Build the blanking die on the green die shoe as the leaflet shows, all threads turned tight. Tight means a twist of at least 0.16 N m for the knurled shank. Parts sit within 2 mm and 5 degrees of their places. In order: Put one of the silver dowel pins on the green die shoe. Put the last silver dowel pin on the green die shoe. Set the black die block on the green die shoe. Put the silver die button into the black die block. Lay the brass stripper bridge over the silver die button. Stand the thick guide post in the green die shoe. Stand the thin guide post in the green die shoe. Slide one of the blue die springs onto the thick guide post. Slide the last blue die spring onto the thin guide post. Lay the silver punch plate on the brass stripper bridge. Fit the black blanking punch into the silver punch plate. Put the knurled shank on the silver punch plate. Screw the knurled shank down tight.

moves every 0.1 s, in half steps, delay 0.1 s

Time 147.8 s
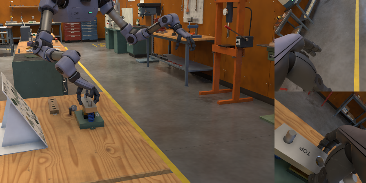C515 R438621660501600498595500531057t515511624i524583625m505583625r488543556l472540551e370560715 L580574815500600500419500559096t515512623i526395624m505394625r484394622l460398603e494557862

Rt500495500i500505500m500505500r500499505l500499504
Rt500499500i500501500m500501500r500499505l500499505
Ri500498500m500499500r500499504
R500496500r500498504l500499503
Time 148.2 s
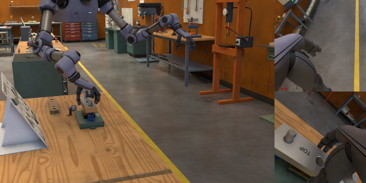C515 R438621660501600498595500531069t515505624i524589626m505589625r489541563l473539557e370560715 L580574815500600500419500559096t515512623i526395624m505394625r484394622l460398603e494557862

R502486501m500499500l500499502
R500476500t500502500i500499500m500498500
R500464500500504500500t500505500i500496500m500495500
R497454501500508500500t500508500i499492500m500492500
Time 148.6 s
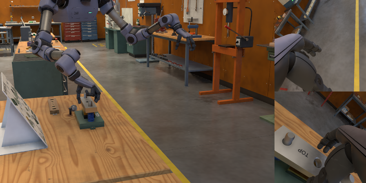C515 R438618660501600498595500531066t515506624i524587625m505587625r489540566l473538559e367559715 L580574815500600500419500559096t515512623i526395624m505394625r484394622l460398603e494557862

R492444505502516501500t500510500i499490500m500490500
R488442512502522501500t500511500i499489500m500489500
R475448522500528500500t500510500i499493500m500495500
R463462534501528498500t500503500i500495500m500495500
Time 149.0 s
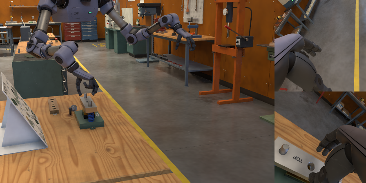C515 R436606661500600498598500518042t515518624i523575626m505575626r489540566l473538559e356557715 L580574815500600500419500559096t515512623i526395624m505394625r484394622l460398603e494557862

R453482544503528499500t500503500i500496500m500496500
R450498549503528499500i500498500m500498500
R449506551501528498500t501512498i499493499m500494498r500501498l500500498
R446508551500530500500t500502500i500499500m500499500r500500501l500500501
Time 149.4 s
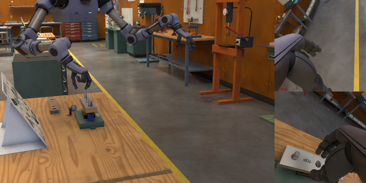C515 R426603670500600499600500498034t515522624i523571626m505571625r489540566l473538559e335551719 L580574815500600500419500559096t515512623i526395624m505394625r484394622l460398603e494557862

R446508551500530500500i500501500r500500501l500500501
R451510550503528499500l500500501
R453520547503528499500
R458536543500528500500
